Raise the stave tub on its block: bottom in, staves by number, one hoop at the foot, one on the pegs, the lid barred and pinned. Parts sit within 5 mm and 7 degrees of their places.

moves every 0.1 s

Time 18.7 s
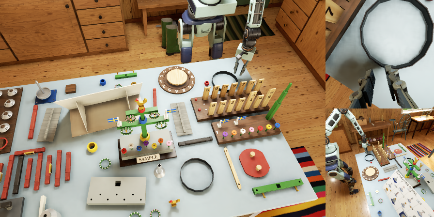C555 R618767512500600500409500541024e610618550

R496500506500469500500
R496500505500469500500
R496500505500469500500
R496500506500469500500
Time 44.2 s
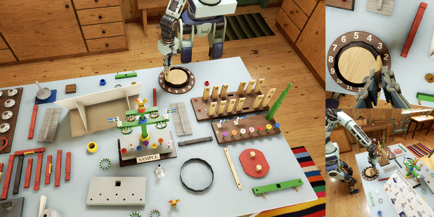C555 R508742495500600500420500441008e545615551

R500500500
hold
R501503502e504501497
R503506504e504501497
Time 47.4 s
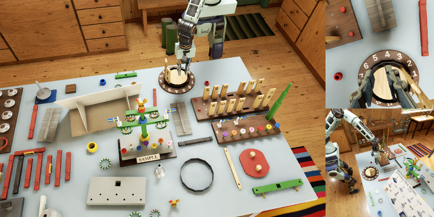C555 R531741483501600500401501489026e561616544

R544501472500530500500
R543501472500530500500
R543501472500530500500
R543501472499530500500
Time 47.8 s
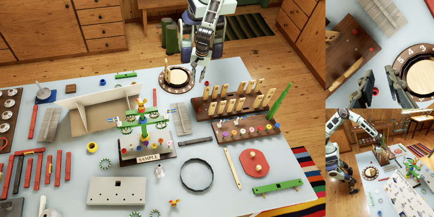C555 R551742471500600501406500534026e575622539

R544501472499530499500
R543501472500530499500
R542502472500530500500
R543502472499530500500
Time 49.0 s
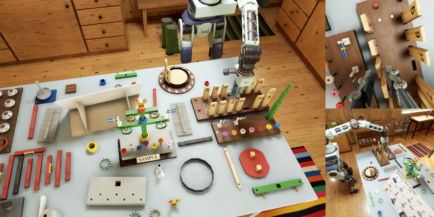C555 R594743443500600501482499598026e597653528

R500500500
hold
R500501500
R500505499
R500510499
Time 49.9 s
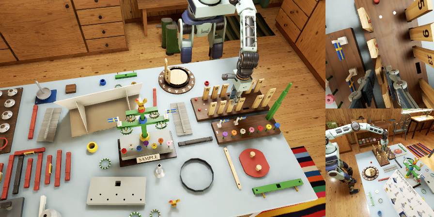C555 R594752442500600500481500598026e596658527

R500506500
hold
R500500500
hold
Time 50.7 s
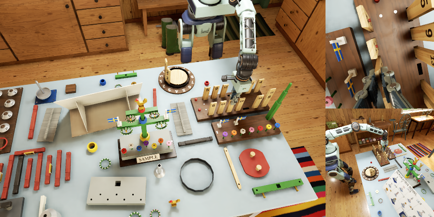C555 R595754442500600500481500598009e596659526

hold
hold
hold
hold
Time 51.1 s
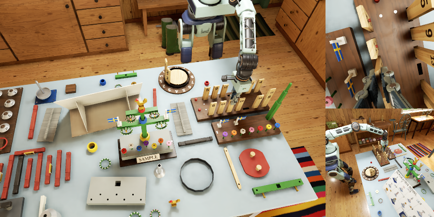C555 R595754442500600500481500598008e596659526

R500492500
R500482500
R500466500
R499453500500500501500
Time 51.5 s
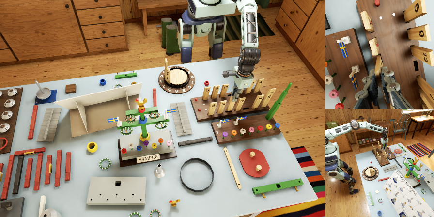C555 R594743442500600500481500598008e596654527

R499442501
R497439502500497500500
R488441506500490500500e497471508
R478449511501482500500e494469511
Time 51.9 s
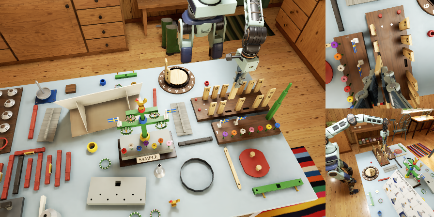C555 R591717444500600499470501595008e596641531

R470465516501475500500
R462482519501469500500
R459498520501466500500
R458506520500466501500
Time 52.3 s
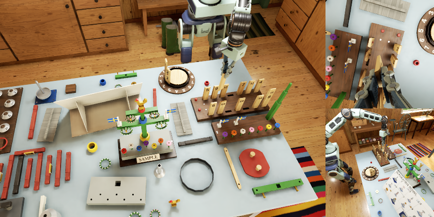C555 R575711452501600500431501572008e590627537

R460512520500466501500
R460513520501466501500
R459514520501466501500
R459515520500465500500
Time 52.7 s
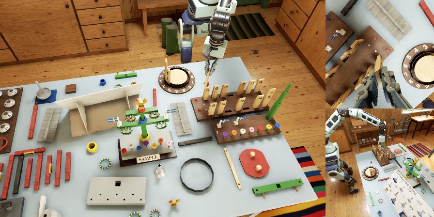C555 R557717461500600500404500528008e582619540

R460515520500466500500
R460514520500466500500
R460514520501466501500
R459514520501466501500
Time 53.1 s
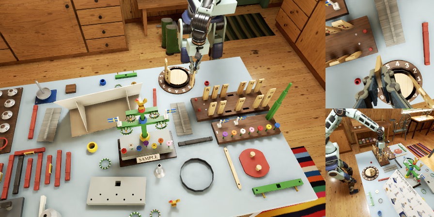C555 R539723470500600500403500477008e571616543

R459514520500466500500
R459514520500466500500
R460515521500466500500
R462517522500466500500
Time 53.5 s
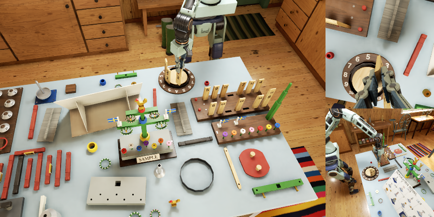C555 R521730479500600500427500432008e557615546

R471523524500469500500e479502506
R482528527500474500500
R493524522500483501500
R500516514500491501500
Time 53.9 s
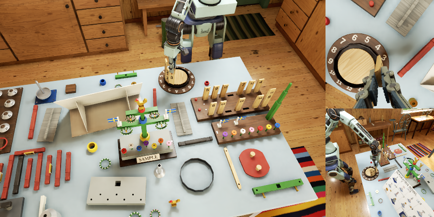C555 R515740489500600499453500412008e550616548

R502507506501497500500
R501502502
hold
hold
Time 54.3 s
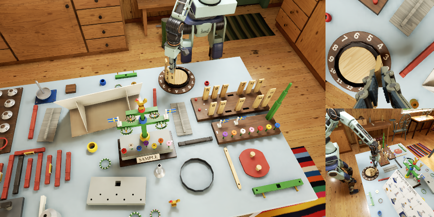C555 R515742490501600500454501411008e549616548

R500503502
R500506504
R500509506
R500510506501501500500
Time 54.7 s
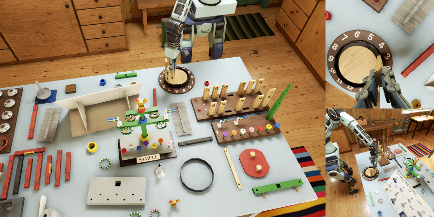C555 R515745492501600501454501411008e549616548

R500510504
R500510501
R500512500
R500513499
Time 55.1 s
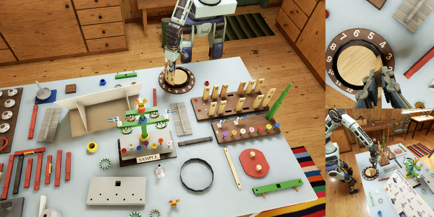C555 R515750492501600501453501412008e548619546

R500512500
R500510500
hold
R500504500500500500510
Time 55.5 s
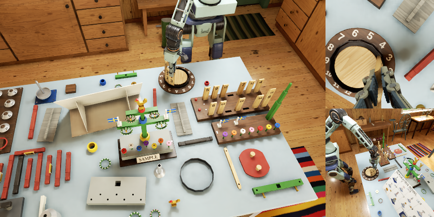C555 R515752492501600501453501412008e547621545

R501504500500500500509
hold
R500500500
hold
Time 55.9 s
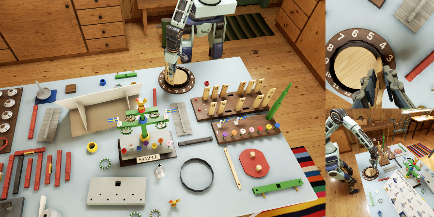C555 R515753492501600501453501412018e547621545

hold
hold
hold
R500493500500500500508
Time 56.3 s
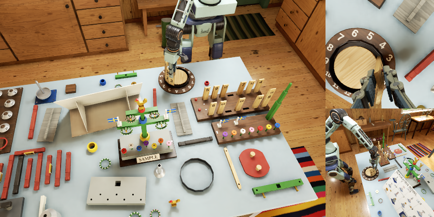C555 R515753492501600501453501412018e547621545

R500485500
R502476500
R505471500500499500500
R517479498500497500500
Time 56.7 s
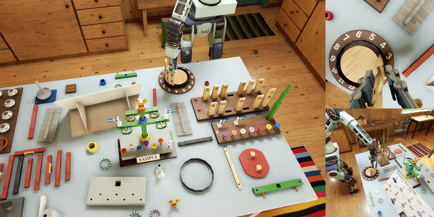C555 R516742492500600501454501411026e549615548

R531491497500495500500
R545498495500493500500
R554500493500492500500
R559501493501491500500
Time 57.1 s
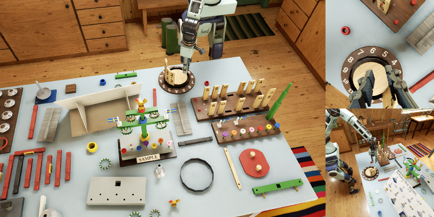C555 R537741490500600501464501407026e558611549

R560501493501491500500
R560501494500491500500
R560501494500491500500e530498498
R560501494500490500500e530500497
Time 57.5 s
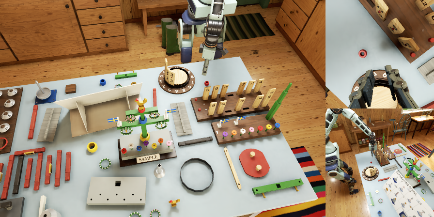C555 R563742487499600501477501403026e571610548

R560501493500491500500e528502498
R560501494500491499500e527503498
R559501494500491499500
R560501493500491500500
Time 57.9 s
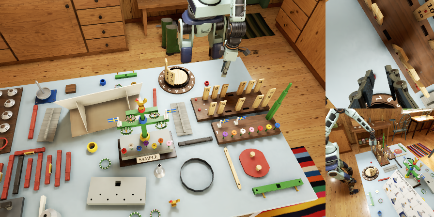C555 R589742485499600501491501400026e583611547

R560501494500490500500
R560501494500490499500
R559500494500491499500
R559501493499491500500
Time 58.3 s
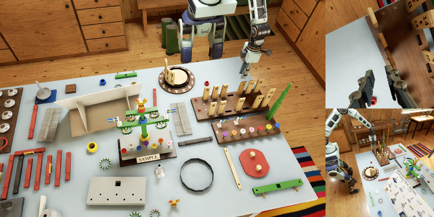C555 R616742482499600501506502400026e595616546

R558501493499491500500
R555501495500492499500
R547501495500493499500
R532501496499495499500
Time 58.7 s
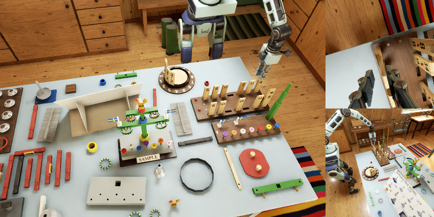C555 R638743480499600501517501402026e605623544

R519501498498497499500
R508501499
hold
hold
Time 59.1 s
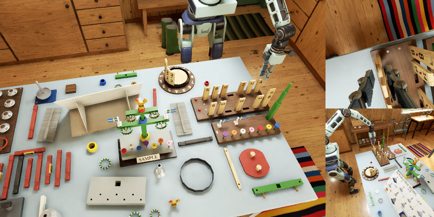C555 R641743479500600500519500402026e608624544

hold
hold
hold
R500504501
R500510501
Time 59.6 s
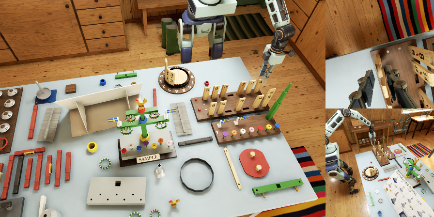C555 R641744480500600500519500402026e608624544

R500518501
R500522501
R500519501
R501512500
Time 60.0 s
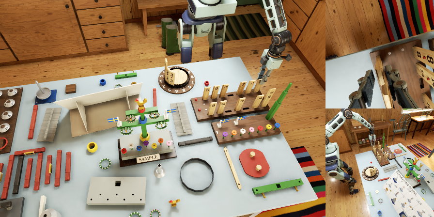C555 R641753480500600500519500402026e609628542

R500506500
R500502500
hold
R500500500500500500474
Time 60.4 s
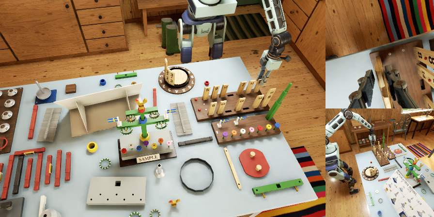C555 R641754480500600500519500402026e609629541

hold
hold
hold
hold
